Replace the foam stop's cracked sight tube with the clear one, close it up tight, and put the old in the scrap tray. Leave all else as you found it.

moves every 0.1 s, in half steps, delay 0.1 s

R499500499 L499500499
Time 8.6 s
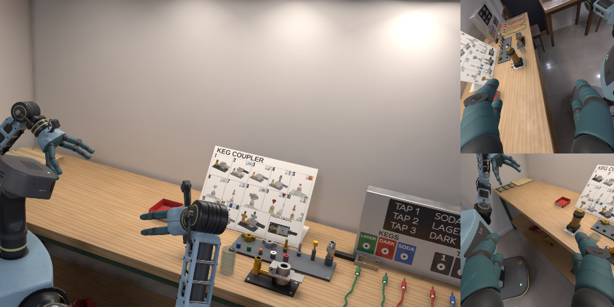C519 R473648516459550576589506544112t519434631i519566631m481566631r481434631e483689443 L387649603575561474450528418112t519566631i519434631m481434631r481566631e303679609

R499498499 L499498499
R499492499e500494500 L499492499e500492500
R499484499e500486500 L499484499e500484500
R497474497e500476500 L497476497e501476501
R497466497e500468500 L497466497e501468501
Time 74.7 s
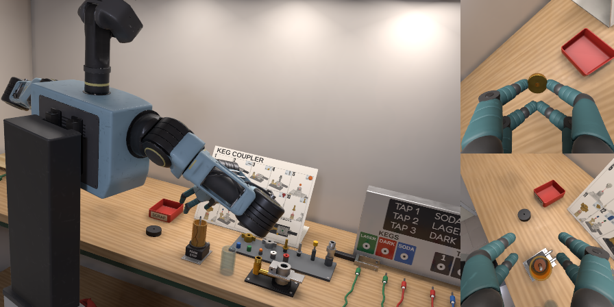C519 R486679609462577552581500559064t519460631i519540631m481540631r481460631e526631507 L415682679524582552554533422023t519519630i519481630m481494626r481505626e331608639

R513570488500498500500t500512500i500488500m500488500r500512500
R502556493t500512500r500512500
R500532497t500503500i500496500m500496500r500504500
Rt500507499i500489498m500489498r500511498
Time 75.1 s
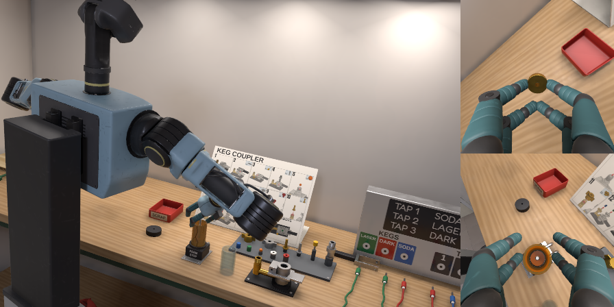C519 R489689607461576551580500560044t519470631i519530631m481531631r481469631e525632505 L415682679524582552554533422023t519519630i519481630m481494626r481505626e331608639

Rt500510498i500483496m500482496r500517496
Rt500513496i500480494m500479494r500521494
Rt500509498i500486496
Rt500494502i500510503m500498500r500502501
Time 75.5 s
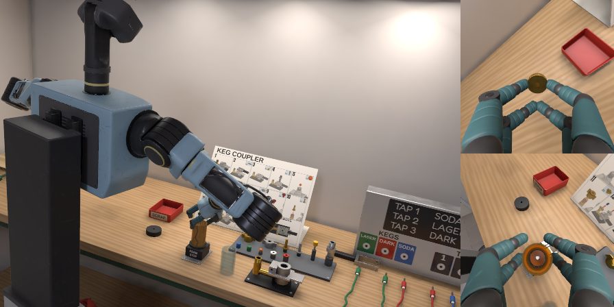C519 R489690607461577551580500560018t519481629i519515628m481529631r481471631e525632505 L415682679524582552554533422023t519519630i519481630m481494626r481505626e331608639

Ri500514504m500498500r500503500
Rm500497500
R499496498m500496500r500505500
R499472498m500495500
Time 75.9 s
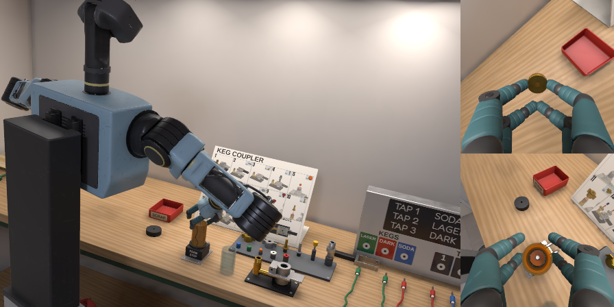C519 R489690607461577551580500560035t519474631i519525631m481530631r481470631e525632505 L415682679524582552554533422023t519519630i519481630m481494626r481505626e331608639

R499442498r500506500
R499402498m500494499r500506499
R500374497m500493499r500507499
R499354498
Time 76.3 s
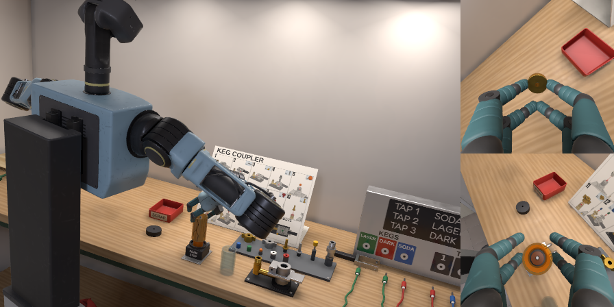C519 R489679607461577551580500560037t519473631i519526631m481530632r481470632e527629504 L415682679524582552554533422023t519519630i519481630m481494626r481505626e331608639

R495350504m500492498r500508498
R481374531500506500500
R466410565500514500500m500491498
R451456598500524500500r500509498
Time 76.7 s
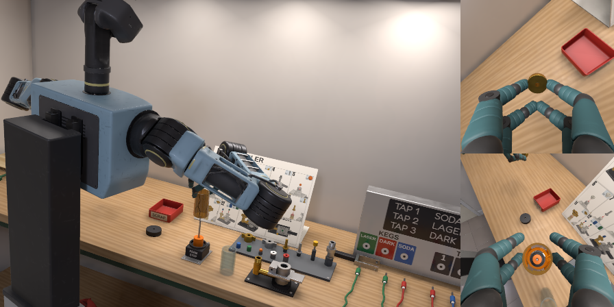C519 R488660609462577552581500559037t519473631i519527631m481530632r481471632e530624506 L415682679524582552554533422023t519519630i519481630m481494626r481505626e331608639

R440494618500530500500m500490498
R434516630500532500500r500510498
R429528634503532500500m500489498
R429530637503534500500
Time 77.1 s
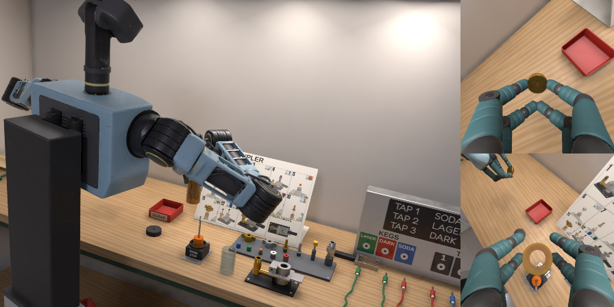C519 R479659630471577557589501545037t519473631i519527631m481530631r481471631e525632530 L415682679524582552554533422023t519519630i519481630m481494626r481505626e331608639

R429532634503534500500m500488497r500511497
R431534635502534499500
R431534635502534499500r500512497
R431534635502534499500m500487497 Li500530485
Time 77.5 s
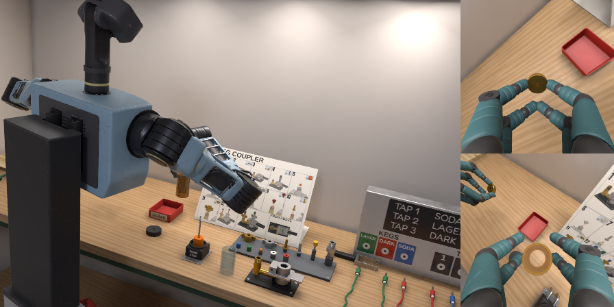C519 R470664648480577560595501531037t519473631i519527631m481529631r481471631e516635545 L415682679524582552554533422023t519519630i519481630m481494626r481505626e331608639

R431538633502532499500r500513497
R436550622503530498500
R443566604503526498500m500486497r500514497e388474587
R459572572503520498500e415474563
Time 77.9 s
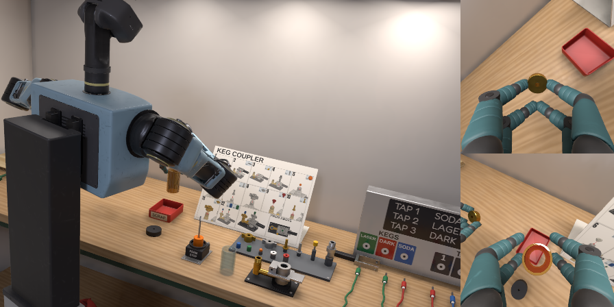C519 R460670669490577563599501515037t519473631i519527631m481529631r481471631e499634563 L415682679524582552554533422023t519519630i519481630m481494626r481505626e331608639

R476570542e444478541
R491550519r500515497e470486520
Rm500485496
Rr500516497
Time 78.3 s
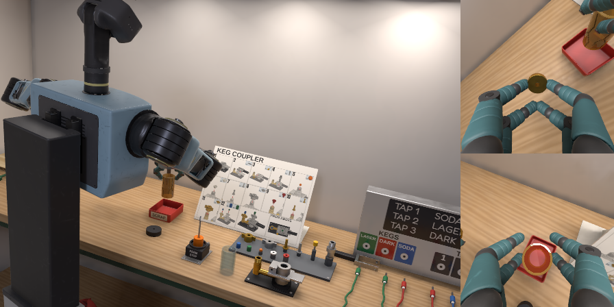C519 R456681677495577564600500508037t519473631i519527631m481529631r481471631e488630571 L415682679524582552554533422023t519519630i519481630m481494626r481505626e331608639

Rm500484496
hold
Rm500484496r500517496
R500502497m500483496
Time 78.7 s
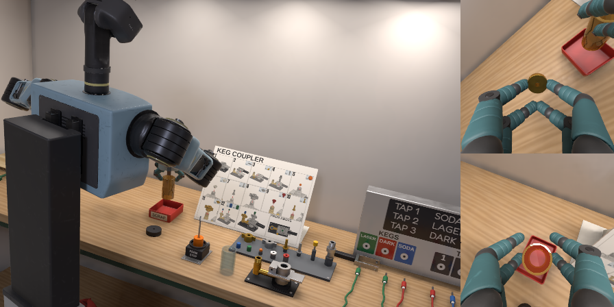C519 R456681677495577564600500508037t519473631i519527631m481529631r481471631e488630571 L415682679524582552554533422023t519519630i519481630m481494626r481505626e331608639

R497522500r500518496
R496546501
R496570501r500518495e465502510
R497580500m500482496r500519495
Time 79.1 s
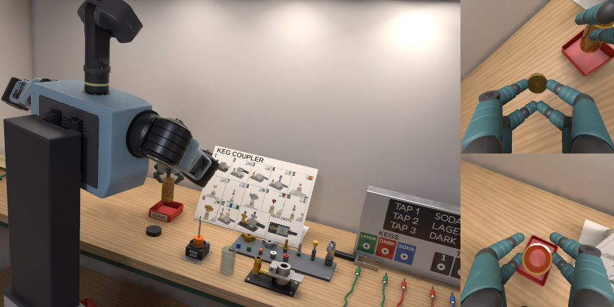C519 R455685678495577564600500508037t519473631i519527631m481529631r481471631e487631571 L415682679524582552554533422023t519519630i519481630m481494626r481505626e331608639

R499574498
R502560496m500481495
R501544494r500519495
R501530494r500520495
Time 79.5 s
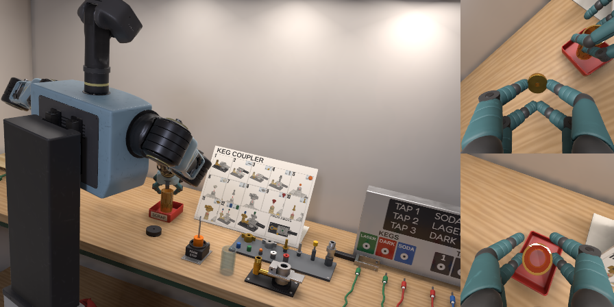C519 R455697678495577564600500508037t519473631i519527631m481529631r481471631e481631573 L415682679524582552554533422023t519519630i519481630m481494626r481505626e331608639

Rm500480495
Rr500520494
Rr500520494
Rm500479495r500521494
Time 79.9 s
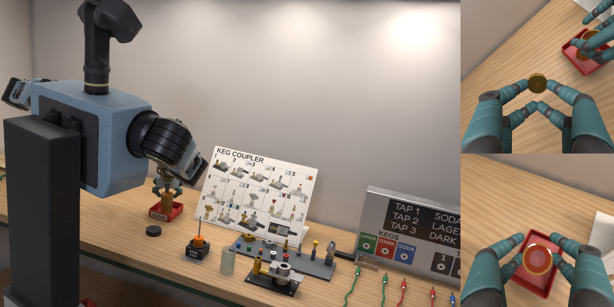C519 R455699678495577564600500508037t519473631i519527631m481529631r481471631e479632573 L415682679524582552554533422023t519519630i519481630m481494626r481505626e331608639

Rm500479494
Rm500478494
Rt500494500i500507501m500484496r500515496
Rt500486500i500514500m500493498r500506498
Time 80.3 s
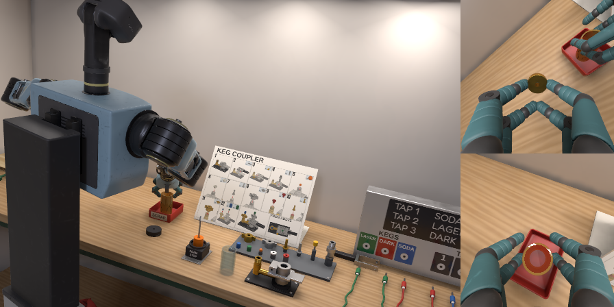C519 R455699678495577564600500508038t519473631i519527631m481529631r481472631e478632573 L415682679524582552554533422023t519519630i519481630m481494626r481505626e331608639

Ri500514500m500495498r500503498
Rm500498499r500502499
Rm500500499r500500499
Ri500502500m500502500r500498500
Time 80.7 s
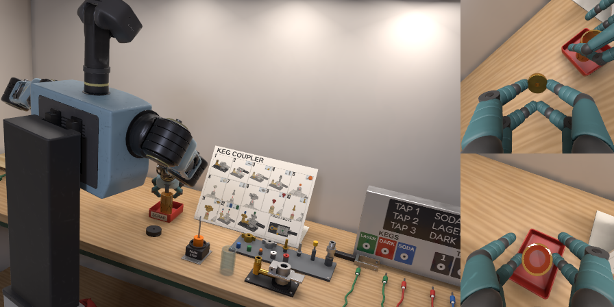C519 R455699678495577564600500508064t519460631i519540631m481530631r481470630e478632573 L415682679524582552554533422023t519519630i519481630m481494626r481505626e331608639

Rm500503500r500496500
Rm500505500r500495500
Rm500508501r500493501
Rm500508501r500493501
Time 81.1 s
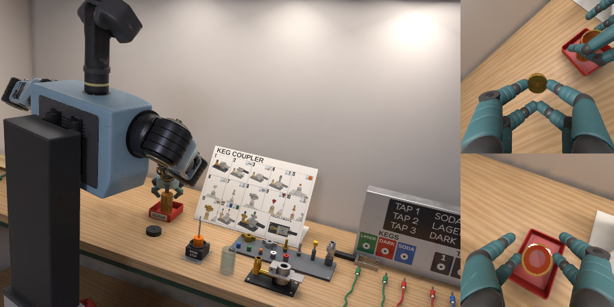C519 R455700678495577564600500508066t519459631i519541631m481533631r481466630e478632573 L415682679524582552554533422023t519519630i519481630m481494626r481505626e331608639

Rr500494501
Rm500504500r500496500
hold
hold
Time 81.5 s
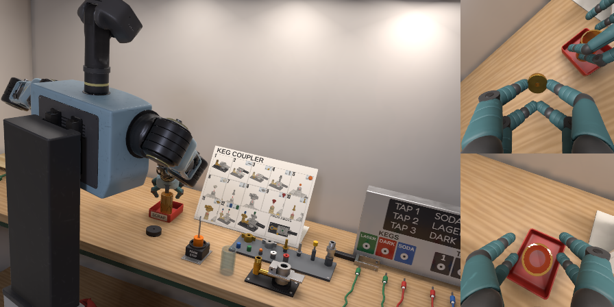C519 R455700678495577564600500508066t519459631i519541631m481540631r481460631e478632573 L415682679524582552554533422023t519519630i519481630m481494626r481505626e331608639

hold
hold
R501498494
hold
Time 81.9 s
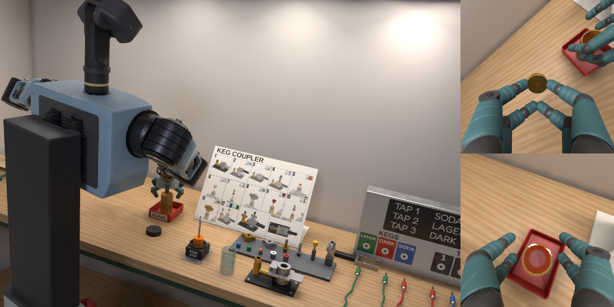C519 R455700678495577564600500508066t519459631i519541631m481541631r481459631e478632573 L415682679524582552554533422023t519519630i519481630m481494626r481505626e331608639

hold
hold
R501470494
R501442494
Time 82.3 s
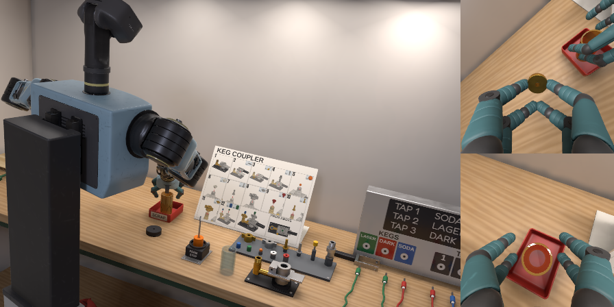C519 R455700678495577564600500508066t519459631i519541631m481541631r481459631e479632573 L415682679524582552554533422023t519519630i519481630m481494626r481505626e331608639

R505402489
R511376482t500501500i500498500m500499500r500502500
R523364463500498500500i500499500r500501500
R536364444
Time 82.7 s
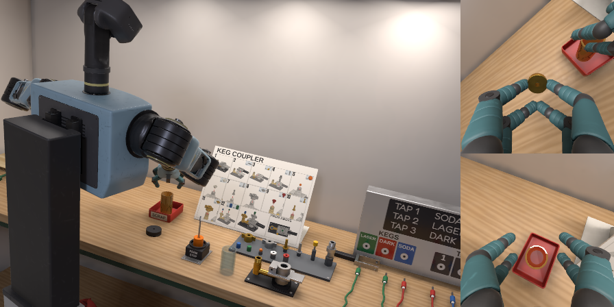C519 R456686677495577564600500508065t519460631i519541631m481541631r481460631e487630572 L415682679524582552554533422023t519519630i519481630m481494626r481505626e331608639

R554384418500494500500
R567408396500494500500
R578438380500492500500
R586464370498492501500e610502389
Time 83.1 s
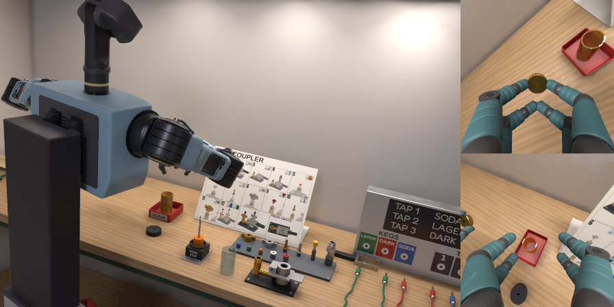C519 R464669665494576564600500510064t519460631i519540631m481541631r481460631e504627565 L415682679524582552554533422023t519519630i519481630m481494626r481505626e331608639

R589482365498490501500
R590492362498490501500
R590498362
R590500362497492500500
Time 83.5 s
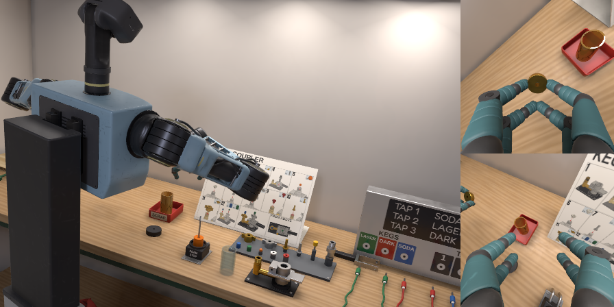C519 R477666646491576564599500515064t519460631i519540631m481540631r481460631e520627547 L415682679524582552554533422023t519519630i519481630m481494626r481505626e331608639

R591500364497492500500
R591500364497490500500
R591500364500490500500
R591500364500490500500
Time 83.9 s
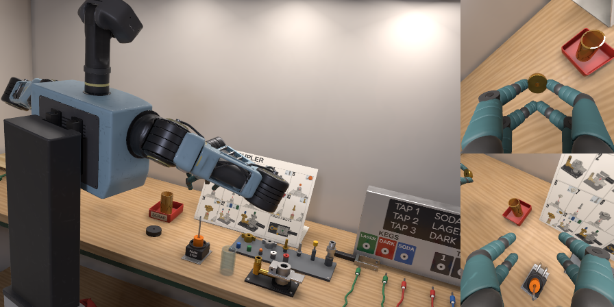C519 R492666623488576563598500519064t519460631i519540631m481540631r481460631e532621519 L415682679524582552554533422023t519519630i519481630m481494626r481505626e331608639

R588502363500492500500
R588504363500492500500
R586518367498492501500
R584538374498492501500
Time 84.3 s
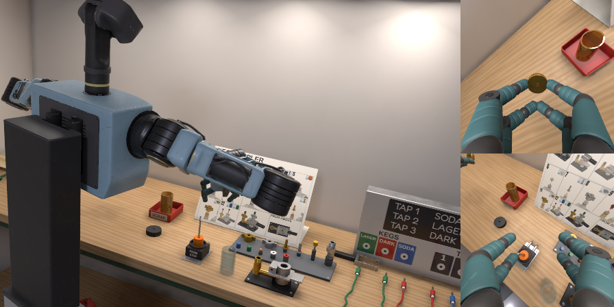C519 R504666605485576563597500523064t519460631i519540631m481540631r481460631e533613500 L415682679524582552554533422023t519519630i519481630m481494626r481505626e331608639

R572568395500494500500
R557592419499496498500
R537598446
R521588467499498498500
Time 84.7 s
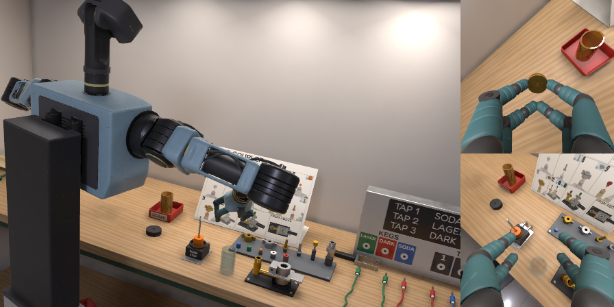C519 R515678589483576562596500527064t519460631i519540631m481540631r481460631e529605485 L415682679524582552554533422023t519519630i519481630m481494626r481505626e331608639

R510560483
hold
hold
hold
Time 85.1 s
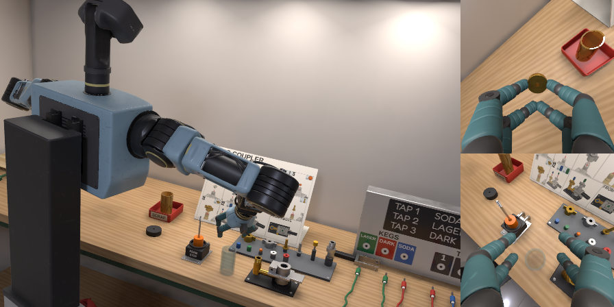C519 R516685587482576562596500527064t519460631i519540631m481540631r481460631e529607485 L415682679524582552554533422023t519519630i519481630m481494626r481505626e331608639

hold
R499500498
hold
hold
